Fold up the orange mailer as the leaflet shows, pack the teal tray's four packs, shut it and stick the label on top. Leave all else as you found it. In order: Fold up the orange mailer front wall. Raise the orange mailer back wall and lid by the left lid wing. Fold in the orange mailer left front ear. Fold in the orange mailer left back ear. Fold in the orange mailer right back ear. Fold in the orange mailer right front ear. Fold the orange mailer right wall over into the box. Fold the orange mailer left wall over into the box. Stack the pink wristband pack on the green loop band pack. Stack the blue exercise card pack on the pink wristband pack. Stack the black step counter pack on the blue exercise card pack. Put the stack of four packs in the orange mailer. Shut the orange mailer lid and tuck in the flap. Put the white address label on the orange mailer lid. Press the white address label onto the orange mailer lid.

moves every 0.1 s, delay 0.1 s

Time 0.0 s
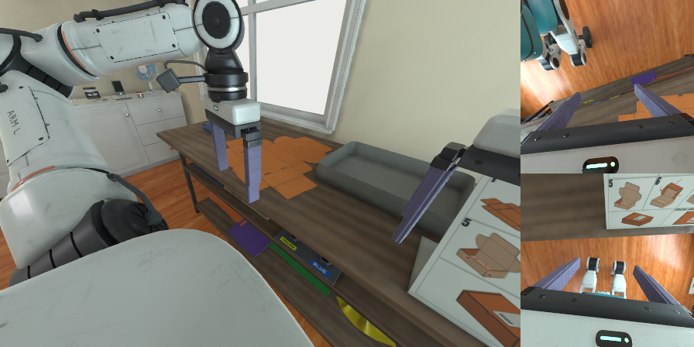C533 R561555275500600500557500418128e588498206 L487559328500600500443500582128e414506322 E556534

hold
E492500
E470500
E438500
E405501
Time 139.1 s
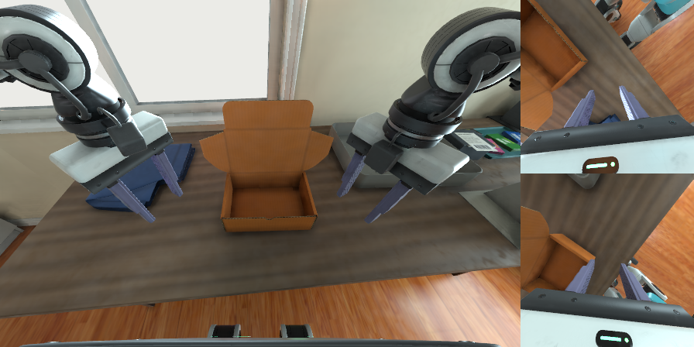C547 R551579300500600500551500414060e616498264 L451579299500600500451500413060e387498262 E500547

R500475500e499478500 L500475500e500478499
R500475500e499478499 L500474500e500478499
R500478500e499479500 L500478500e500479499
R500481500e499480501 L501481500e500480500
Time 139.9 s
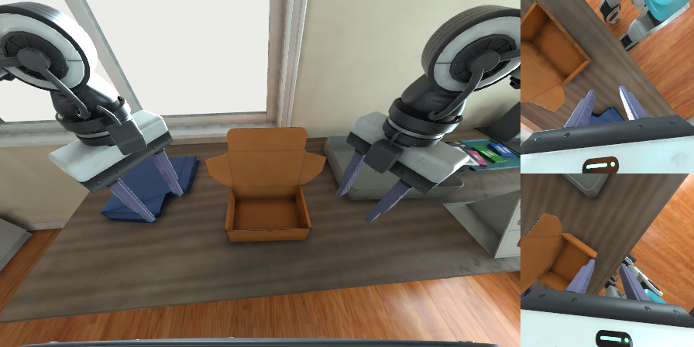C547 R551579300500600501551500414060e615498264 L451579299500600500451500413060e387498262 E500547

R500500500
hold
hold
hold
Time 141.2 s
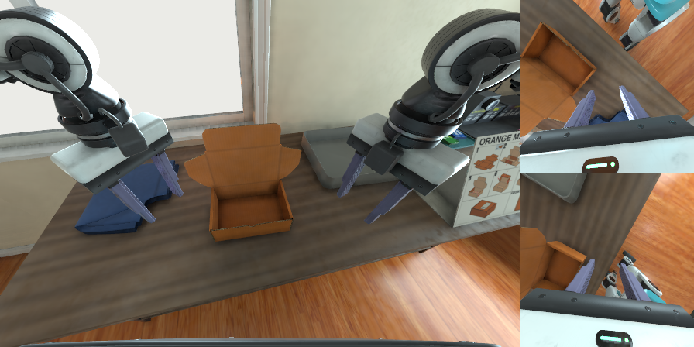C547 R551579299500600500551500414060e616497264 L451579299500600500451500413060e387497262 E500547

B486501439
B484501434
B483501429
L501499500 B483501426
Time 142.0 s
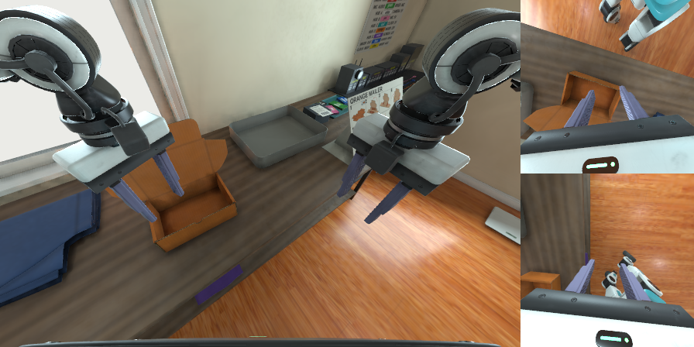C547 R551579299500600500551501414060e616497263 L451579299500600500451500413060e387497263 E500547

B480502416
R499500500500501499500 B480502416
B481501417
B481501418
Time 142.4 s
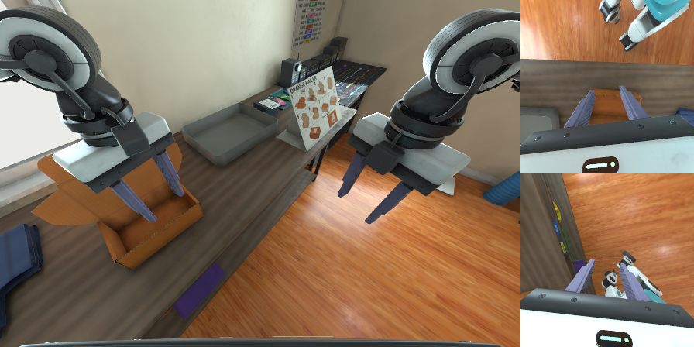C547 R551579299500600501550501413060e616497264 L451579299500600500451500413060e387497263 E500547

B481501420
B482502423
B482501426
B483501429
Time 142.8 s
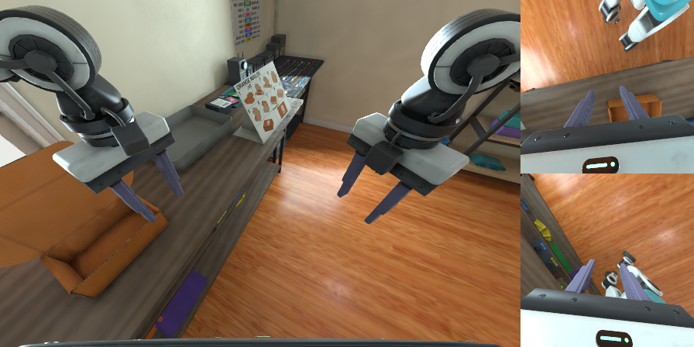C547 R551579300500600501550500413060e615497264 L451579299499600500451500413060e387497263 E500547

B484501433
B486501438
B487501443
L499500500 B488501449
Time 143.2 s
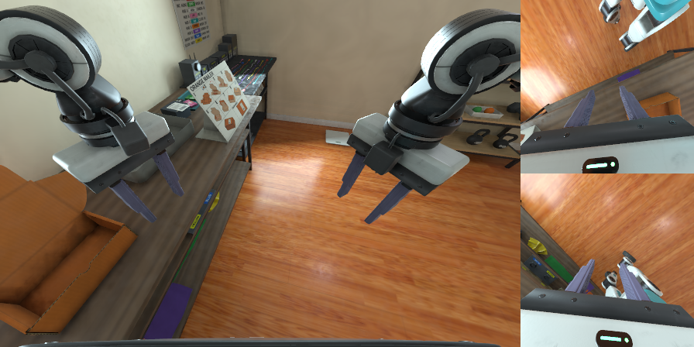C547 R551579300500600501550500413060e615497264 L451579299500600500451500413060e387497263 E500547

B489500455
B491500461
R499500500 B493500468
R499500501 L499501500 B494500475
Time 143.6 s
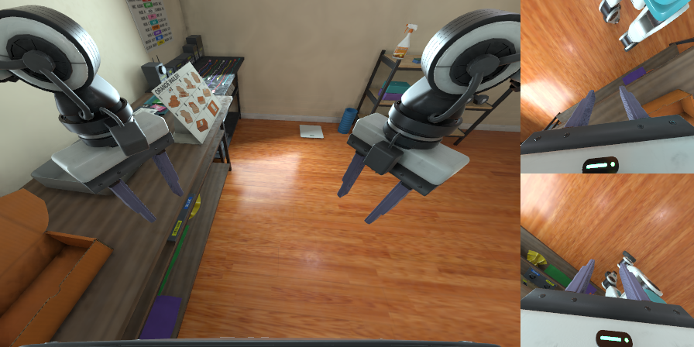C547 R551579300500600501550500413060e615497264 L451579299500600500451500413060e387497263 E500547

R499500501500499500500 B495500482
B497500489
hold
hold
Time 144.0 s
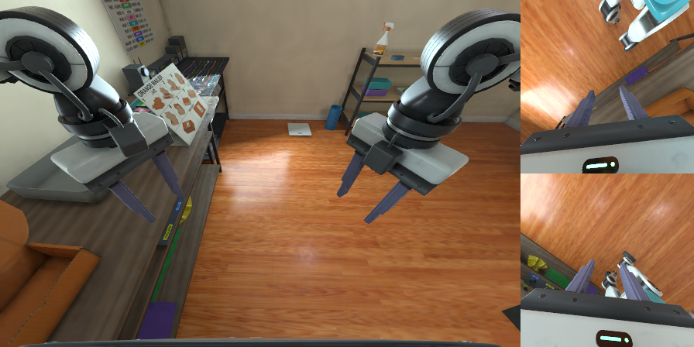C547 R551579300500600501550501414060e615497264 L451579299500600500451500413060e387497263 E500547

hold
hold
hold
B501500500
B506500500
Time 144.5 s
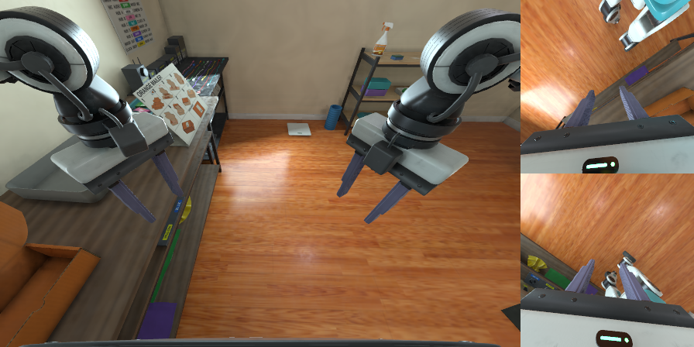C547 R551579300500600501551501414060e615497264 L451579299500600500451500413060e387497263 E500547

B511500500
B517500500
B523500500
B528500499
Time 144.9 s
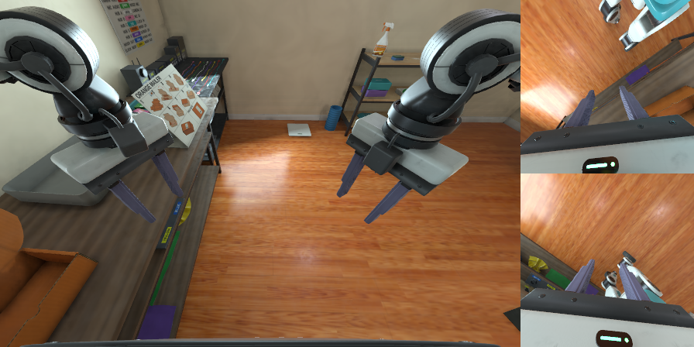C547 R551579300500600501551501414060e615497264 L451579299500600500451500413060e387497263 E500547

B533500499
B538500499
B543500500
B547500500
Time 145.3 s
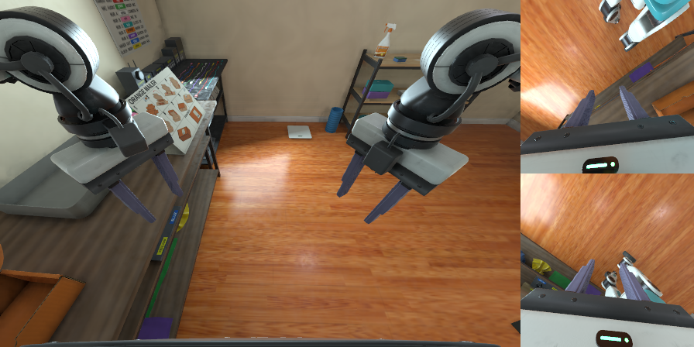C547 R551579300500600501551501414060e615497264 L451579299500600501451500413060e387497263 E500547

B551500499
B555500499
B559500499
B562500499
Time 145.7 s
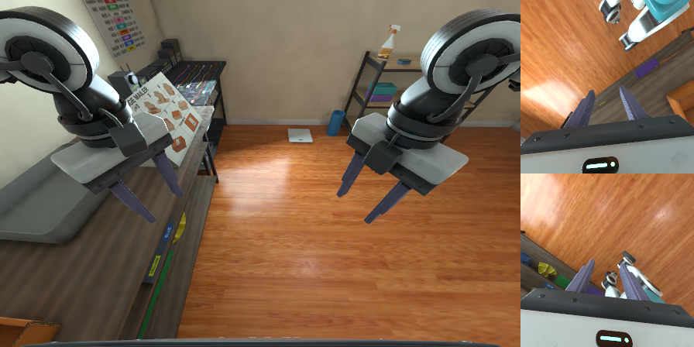C547 R551579300500600501551501414060e615497264 L451579299500600500451500413060e387497263 E500547

B565500499
B568500499
B570500499
B571500499
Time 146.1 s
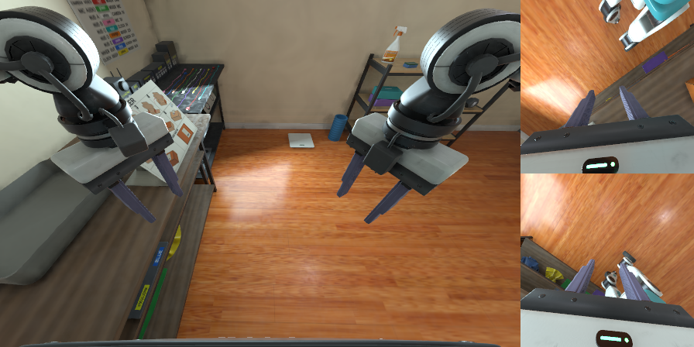C547 R551579300500600501551501414060e615497264 L451579299500600500451500413060e387497263 E500547

B572500499
B574500499
B574500499
B574500499
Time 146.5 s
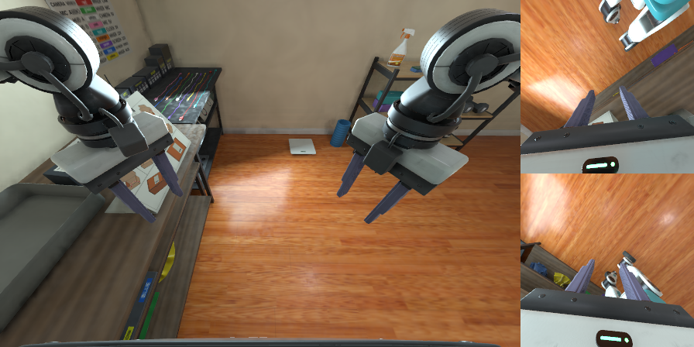C547 R551579300500600501551501414060e615497264 L451579299500600500451500413060e387497263 E500547

B574500499
B573500499
B571500499
B570500500
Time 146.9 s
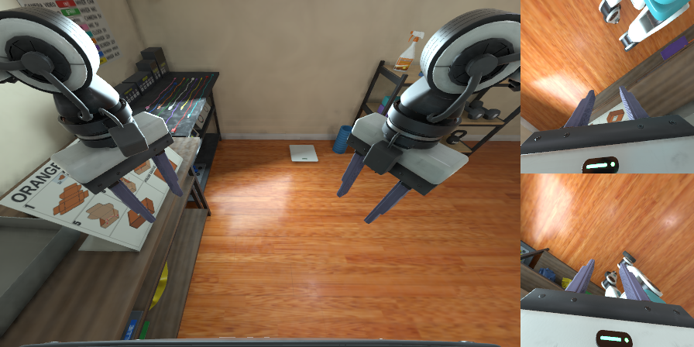C547 R551579300500600501551500414060e615497264 L451579299500600500451500413060e387497262 E500547

B568500500
B565500499
B562500499
B559500499
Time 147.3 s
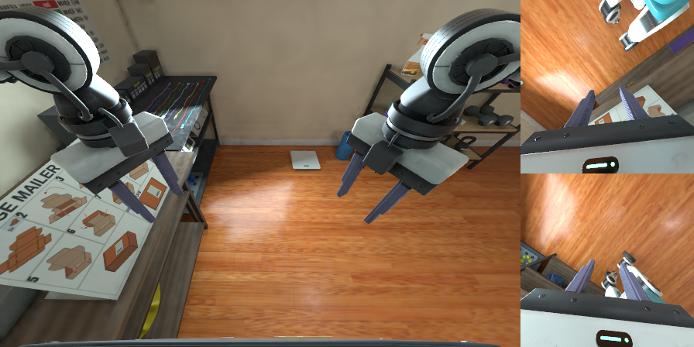C547 R551579300500600501551500414060e615497264 L451579299500600500451500413060e387497262 E500547

B556500499
B552500499
B548500499
B543500500
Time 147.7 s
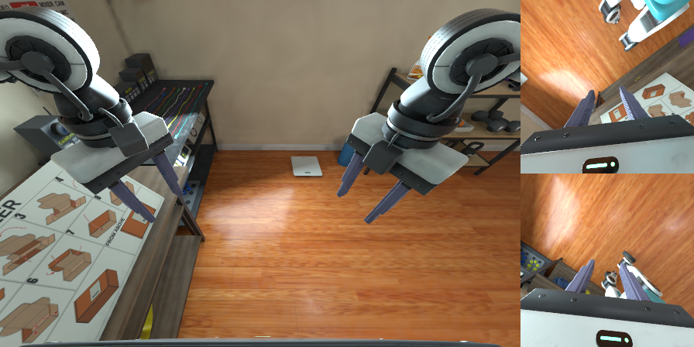C547 R551579300500600501551500414060e615497264 L451579299500600500451500413060e387497262 E500547

B538500500
B533500500
B528500499
B523500499
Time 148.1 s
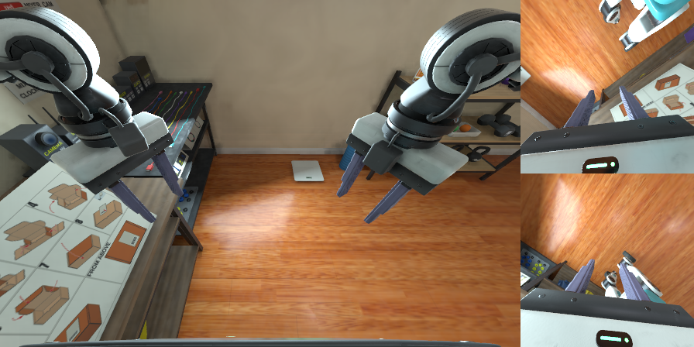C547 R551579300500600501551500414060e615497264 L451579299500600500451500413060e387497262 E500547

B517500500
B512500500
B506500500
B505500502
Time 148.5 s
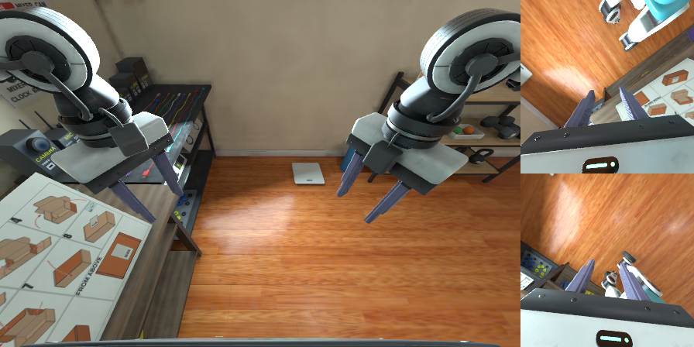C547 R551579300500600501551500414060e615497264 L451579299500600500451500413060e387497262 E500547

B511500507
B522500514
B534500522
B545501529
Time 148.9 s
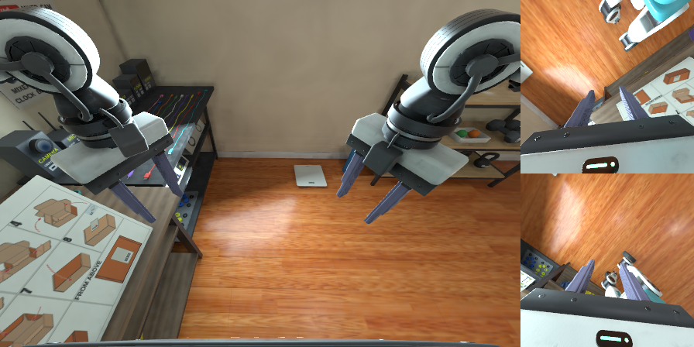C547 R551579300500600501551501414060e615497265 L451579299500600501451500413060e387497263 E500547

L499501501 B554502534
R499500501 B560502538
B563502541
B564503543
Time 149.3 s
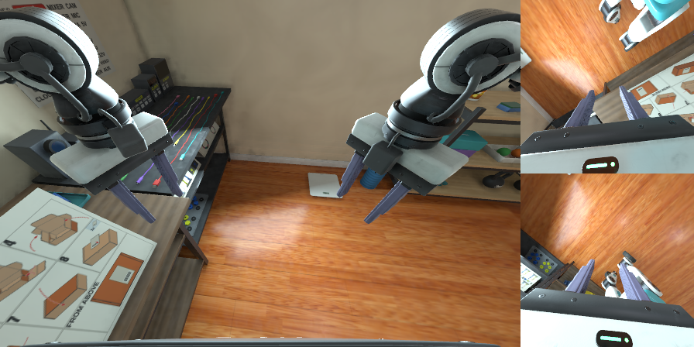C547 R551579300500600501551501414060e615497264 L451579299500600501451500413060e387497263 E500547

B564503542
R499500500 B561502540
B556502536
B549502532
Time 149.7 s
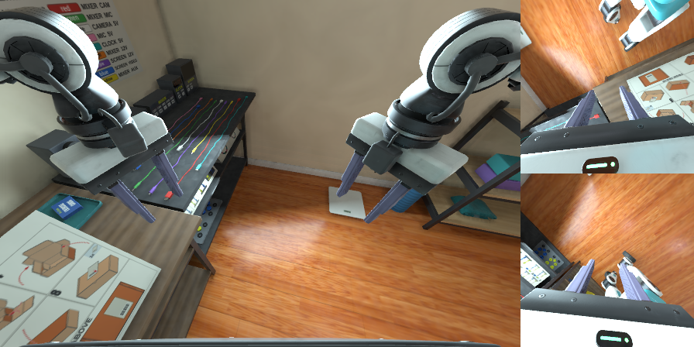C547 R551579300500600500551500414060e615497264 L451579299500600500451500413060e387497262 E500547

B540501526
B529500520
B518500512
R501499498 L501499498
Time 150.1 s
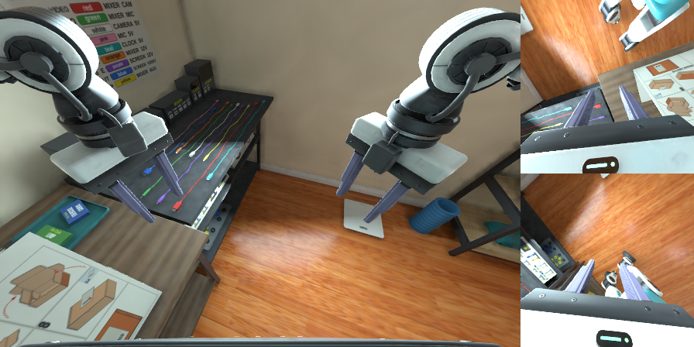C547 R551579300500600500551500414060e615497264 L451580299500600500451500413060e387497262 E500547

hold
hold
hold
R500501501
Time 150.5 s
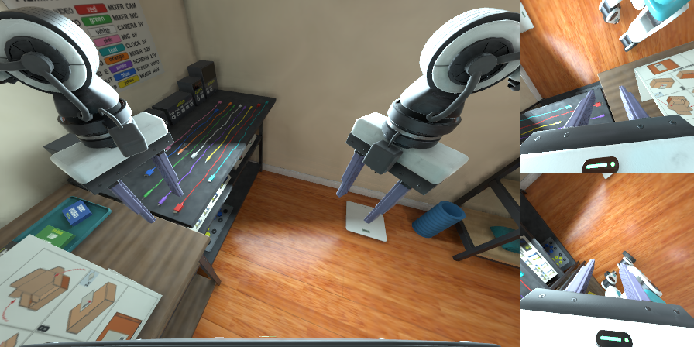C547 R551579300500600501551500414060e615497264 L451579299500600500451500413060e387497263 E500547

L500500501
hold
hold
L498501501500499500503
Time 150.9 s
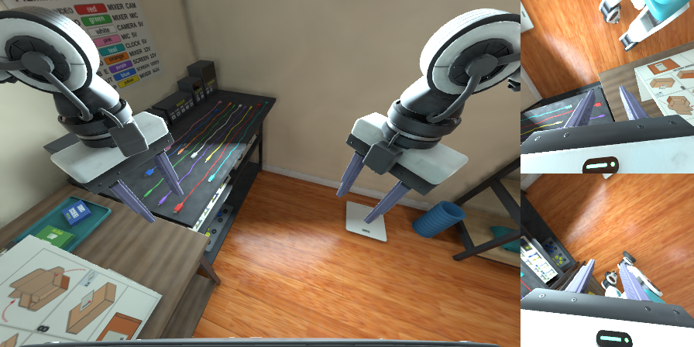C547 R551579300500600501551500414060e615497264 L451579299500600500451500413060e387497263 E500547

L488503506500496500500
L474505513500491500509e483520495
L459509522500485500500e475531491
L447512528500481500514e475534487
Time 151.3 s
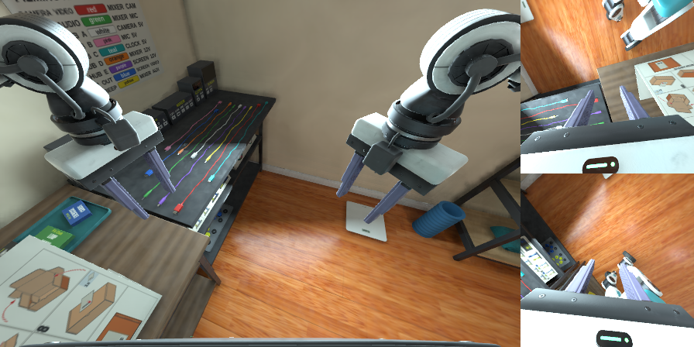C547 R551580300500600501551501414060e615497264 L443581303500600500459500409069e383501261 E500547

L442513530500480500500e479530486
L441513530500479500507e483527488
L441513527500478501500
L440513523500478501507
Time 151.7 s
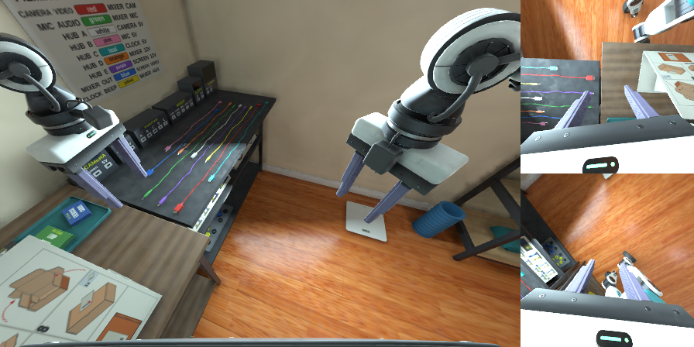C547 R551579300500600501551501414060e615497264 L418587315501600499489500401082e374515256 E500547

L439513516501477501500e490520488
L439512508501475501508
L437512500501473501500
L436512493500472501509
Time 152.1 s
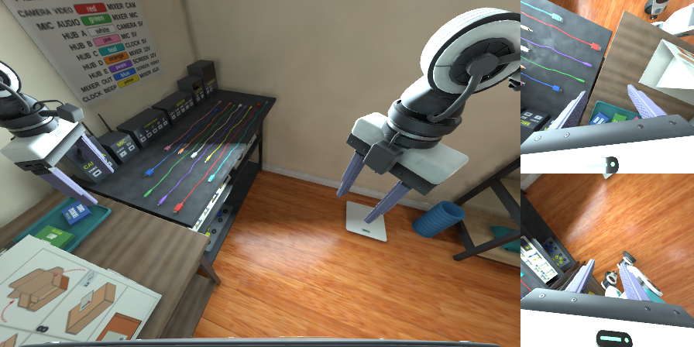C547 R551579300500600501551501414060e616497264 L392592321501600500525499403097e370523250 E500547

L436512488500471501500
L437512487500471501509
L436513488500470501500
L436513490500469501510
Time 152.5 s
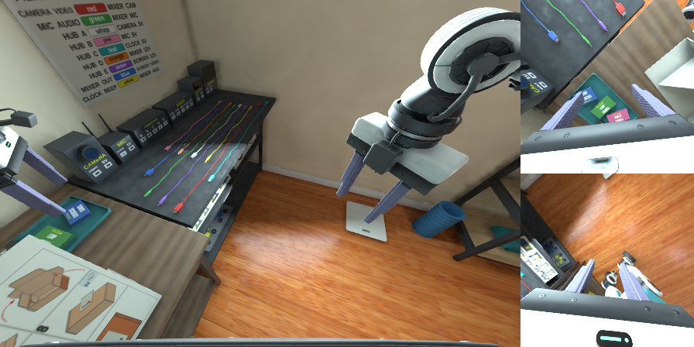C547 R551579300500600501551501414060e615497264 L365597315501600500564499423115e366529241 E500547

L437513492500468501500
L441512494501470501503
L455509496501477502500
L471506498500485502500
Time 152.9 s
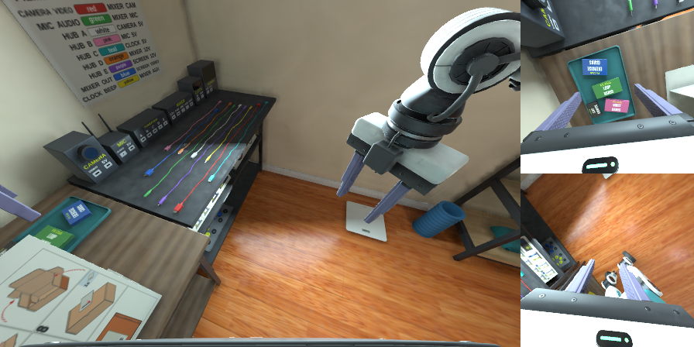C547 R551579300500600501551501414060e616497264 L338603311501600500591499459128e366532241 E500547

L486502501500493501500
hold
L500500502501500501500
hold
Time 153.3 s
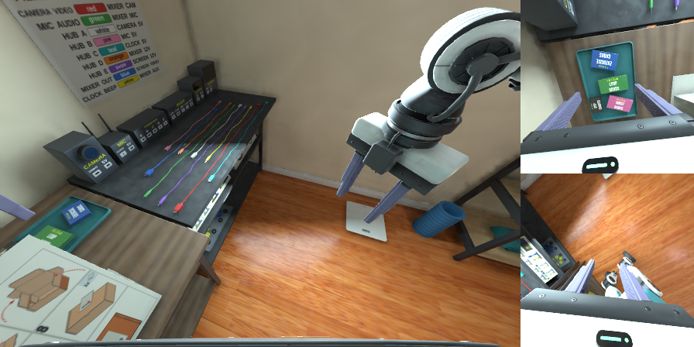C547 R551579300500600501551500414060e615497264 L333604311501600500595499468128e366531244 E500547

L500500500
L500500499500498500491
L500502492500490500500
L500505482500479500474
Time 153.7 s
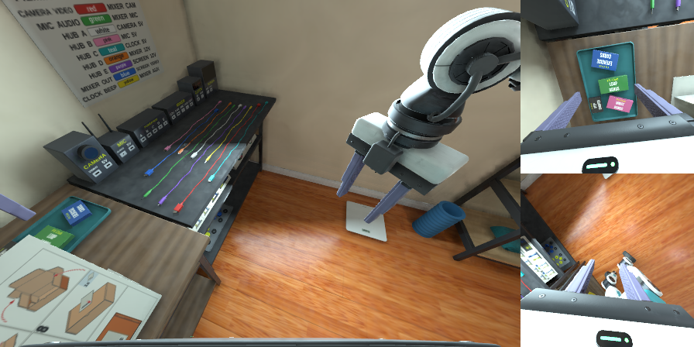C547 R551579300500600501551500414060e615497264 L333604310500600500596500471128e366532243 E500547

L500509470500465500500
L500512462500455500473
L500513459500451499500
L500514460500451499489
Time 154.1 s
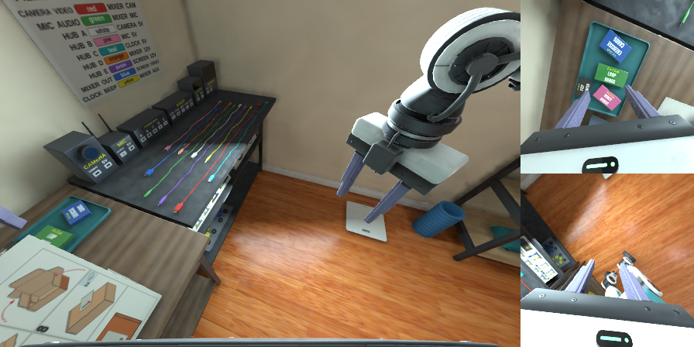C547 R551579300500600501551500414060e615497264 L333609297499600500597500526084e364537230 E500547

L499519465500457500500e502518467
L500525472499466500500e503516476
L501526485500481499500
L500523495
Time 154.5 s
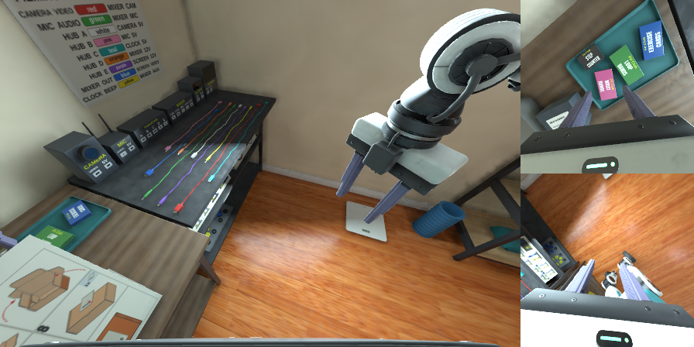C547 R551579300500600501551500414060e615497264 L333618283500600500567500575073e364545216 E500547

L500514499500499500500
hold
hold
hold
hold
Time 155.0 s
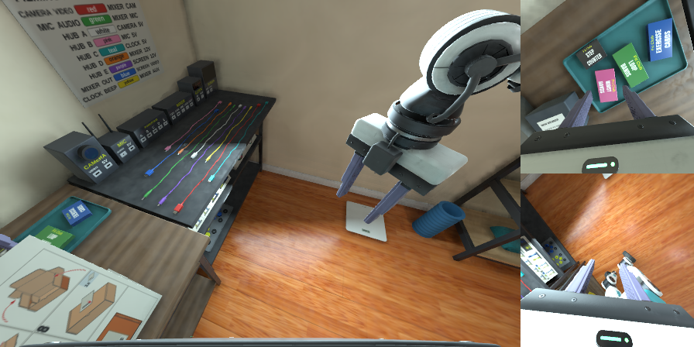C547 R551580300500600501551500414060e615497264 L333623283500600500565500576073e364545215 E500547

hold
Le499495501
hold
Le498490503
L500500501
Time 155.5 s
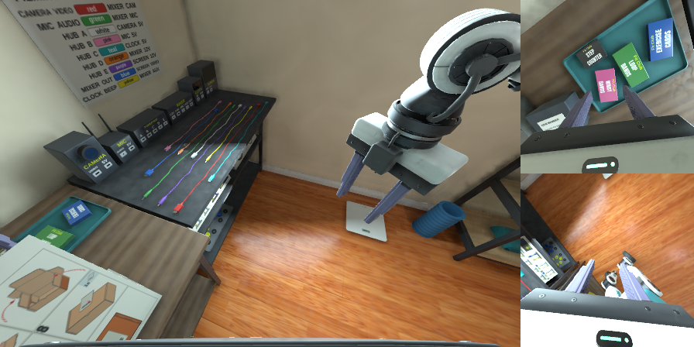C547 R551579300500600501551500414060e615497264 L333623283500600500565500576073e364544215 E500547

Le499490504
Le499490504
Le499489504
Le499489504
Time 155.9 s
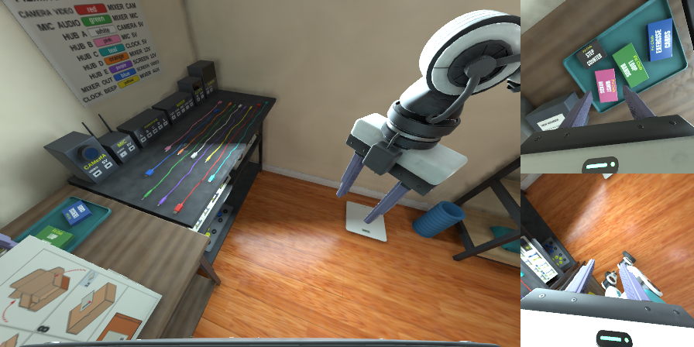C547 R551580300500600501551500414060e615497264 L333623283500600500565500576073e364541216 E500547

Le499489504
Le499489504
Le499489504
Le499489504
Le499489504
Le499489504
Re500501500 Le499466510
hold
L502501502e500465514
Le500471514
